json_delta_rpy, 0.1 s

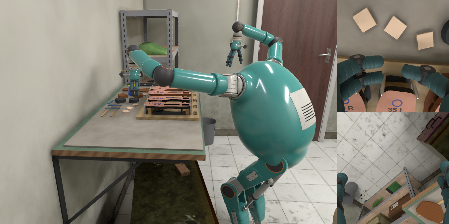R 372 -279 192, 0 0 -100, 0 100 0, 126, tips 0 -75 146, 12 74 147, -12 74 147. L 497 469 86, 0 -1 -100, 68 -73 1, 22, tips 0 20 130, 12 -19 131, -12 -19 130. Base. Camera -618 1293 466, 69 -65 -33, -69 -72 -1

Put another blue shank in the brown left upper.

{"left": {"position": {"x": 15.7, "y": 17.2, "z": -8.7}, "rotation": {"roll": 0.1, "pitch": 0.1, "yaw": 0.7}}}
